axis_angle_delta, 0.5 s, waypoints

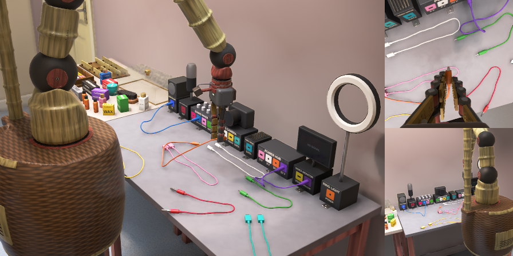R 524 -136 968, -2 1 -100, -34 -94 0, 11. Base. Camera -467 -1245 1697, 56 71 -43, 78 -62 0

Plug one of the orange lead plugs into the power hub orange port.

position: 10.5 -8.2 -5.6; rotation: -0.03 -0.05 1.00 15.8; gripper: 0.0
base: 0.0 0.0 0.0
